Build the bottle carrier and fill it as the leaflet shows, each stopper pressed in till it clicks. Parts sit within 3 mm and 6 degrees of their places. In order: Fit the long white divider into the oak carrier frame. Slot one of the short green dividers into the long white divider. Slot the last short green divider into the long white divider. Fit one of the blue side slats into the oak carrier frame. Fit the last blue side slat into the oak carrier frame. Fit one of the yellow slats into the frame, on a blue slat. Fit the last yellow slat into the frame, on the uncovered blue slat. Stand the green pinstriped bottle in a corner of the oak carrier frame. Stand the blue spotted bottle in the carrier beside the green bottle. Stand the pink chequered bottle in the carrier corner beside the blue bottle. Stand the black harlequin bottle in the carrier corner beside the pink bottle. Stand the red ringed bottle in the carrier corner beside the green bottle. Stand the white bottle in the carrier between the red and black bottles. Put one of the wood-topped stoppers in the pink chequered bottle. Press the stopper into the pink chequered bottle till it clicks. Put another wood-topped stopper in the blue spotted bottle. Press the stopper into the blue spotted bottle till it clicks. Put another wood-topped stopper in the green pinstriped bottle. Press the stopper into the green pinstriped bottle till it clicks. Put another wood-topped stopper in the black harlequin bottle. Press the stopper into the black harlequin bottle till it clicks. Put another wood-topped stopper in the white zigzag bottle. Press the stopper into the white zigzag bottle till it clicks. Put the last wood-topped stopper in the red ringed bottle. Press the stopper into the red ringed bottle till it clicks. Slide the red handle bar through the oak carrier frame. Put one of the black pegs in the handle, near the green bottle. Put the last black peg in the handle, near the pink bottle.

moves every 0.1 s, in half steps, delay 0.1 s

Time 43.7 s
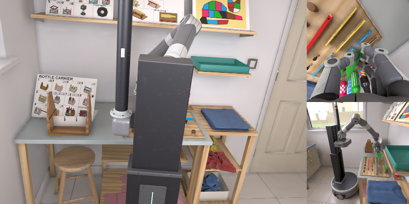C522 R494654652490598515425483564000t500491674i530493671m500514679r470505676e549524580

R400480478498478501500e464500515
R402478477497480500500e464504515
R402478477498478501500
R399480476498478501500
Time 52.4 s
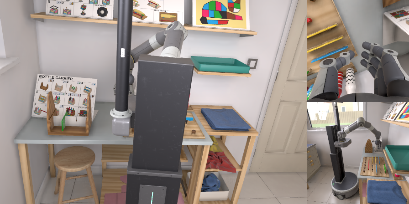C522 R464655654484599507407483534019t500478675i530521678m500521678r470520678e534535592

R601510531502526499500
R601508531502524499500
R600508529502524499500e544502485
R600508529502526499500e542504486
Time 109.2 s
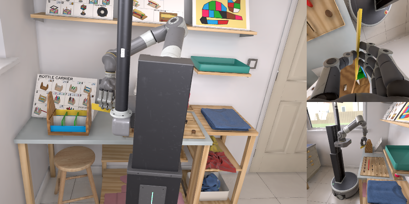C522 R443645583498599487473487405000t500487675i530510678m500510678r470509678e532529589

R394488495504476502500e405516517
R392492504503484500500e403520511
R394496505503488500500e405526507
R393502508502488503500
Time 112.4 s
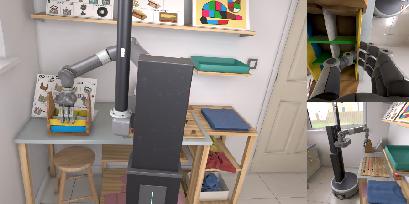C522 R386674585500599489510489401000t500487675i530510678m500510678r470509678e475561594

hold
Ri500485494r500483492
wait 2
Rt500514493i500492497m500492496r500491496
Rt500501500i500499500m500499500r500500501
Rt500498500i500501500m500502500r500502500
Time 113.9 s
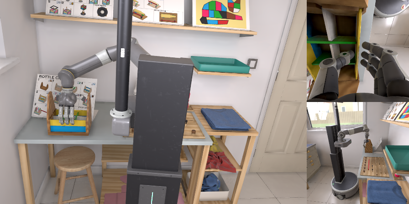C522 R386674585500599490510490401020t500477676i530520678m500520678r470520678e475562594

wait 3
R500494500
R500484500
R502466503500504500500
R504444509499514498500
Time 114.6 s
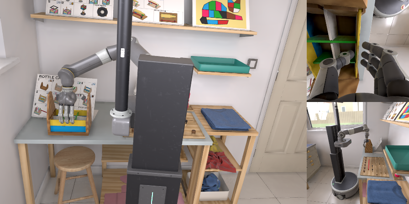C522 R386672585500599490509490401020t500477676i530520678m500520678r470520678e475560594

R503448510497516500500
R502474506
R501496502500502500500
hold
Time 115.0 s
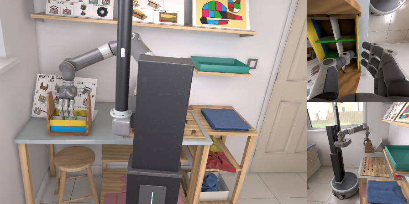C522 R387664587499599489501489401020t500477676i530520678m500520678r470520678e478555594

hold
R511474537500526500500t500492500i500508500m500508501r500508500e523494507
R520450573497552500500t500488500i500512500m500512501r500512500
R528444589497558500500
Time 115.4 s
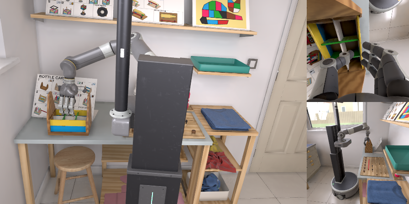C522 R388660592497599489487489401026t500474676i530523678m500524678r470523678e480554595

R531454590497556500500m500507500
R531460590499552498500
R535462592499552498500e533490507
R539462591499550498500e540492507
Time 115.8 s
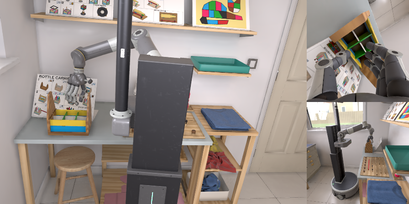C522 R395650612493599489448487416043t500466676i530532678m500532678r470532678e489549596

R547466588500548500500
R556472580500546500500
R567474575502544499500
R575478569503540500500
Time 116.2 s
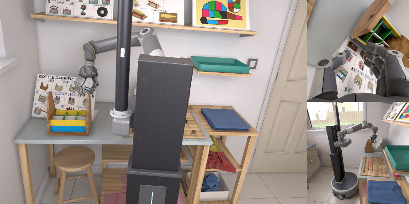C522 R406643631490599492420487441044t500465676i530532678m500533678r470532678e498546597

R580478562503538500500e563482500
R585482556503536500500
R588482556504536499500
R588484553503534498500
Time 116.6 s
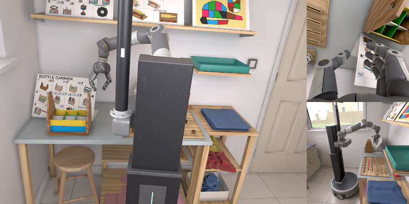C522 R424638645488599498407488467044t500465676i530532678m500533678r470532678e511542597

R587484552504534499500
R589484551504532499500e554484489
R590484549503532498500e550490490
R591486551503534498500
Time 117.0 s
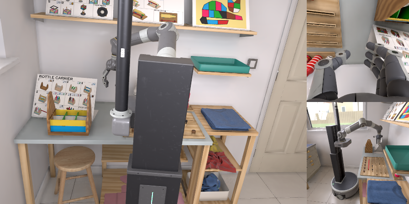C522 R444634657489599504401489491044t500465676i530532678m500533678r470532678e523537595

R589486551504532499500
R589486551506532498500
R589486548506532495500
R589486548506532495500e529490488
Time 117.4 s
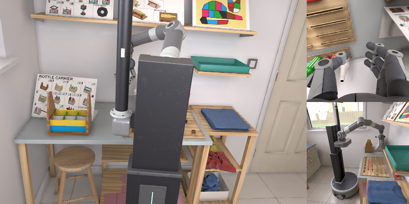C522 R464631668492599510402490517044t500465676i530532678m500533678r470532678e532534592

R589488548508532497500e530494490
R590488549512534496500e523490487
R589488548514534492500e518488487
R588490546514532492500
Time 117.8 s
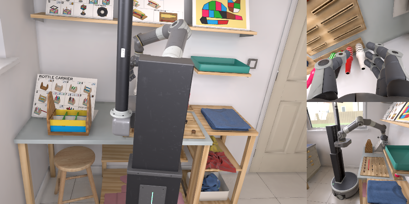C522 R485629679498598518409491541044t500465676i530532678m500533678r470532678e538532589

R589494548516532491500
R592494548516534491500
R589490548513534490500
R588490546510534490500
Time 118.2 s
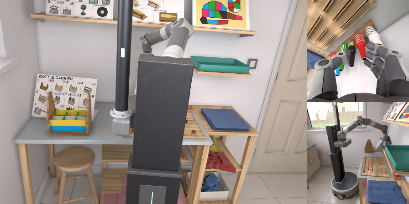C522 R505627690511596527422491562044t500465676i530532678m500533678r470532678e540530587

R587492549508536491500e492520513
R589494551507536492500e490530520
R589498551506538491500e481538525
R589502551506540491500e474550532
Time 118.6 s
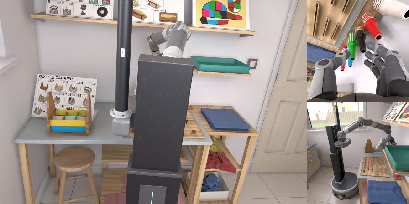C522 R526625701524593527441491581044t500465676i530532678m500533678r470532678e539534590

R583510550506540491500e468566537
R569524541506538491500
R546534528504532492500
R522524516502518493500
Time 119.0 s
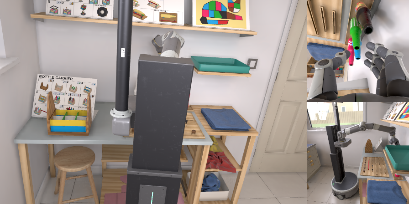C522 R543629710536591521468491594044t500465676i530532678m500533678r470532678e532549598

R506510505
R500502500
hold
R497502500500500500500
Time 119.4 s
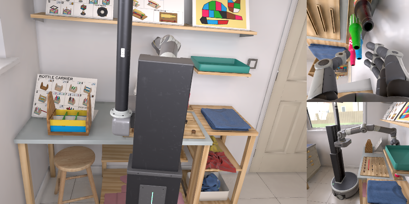C522 R545631712540590520472491596044t500465676i530532678m500533678r470532678e528555601

hold
hold
hold
R502514499
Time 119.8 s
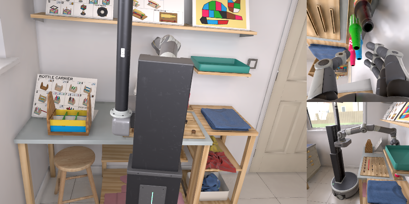C522 R545631712540590520472491596044t500465676i530532678m500533678r470532678e528555601

R502528499
R502534499
R499534498
R500532497
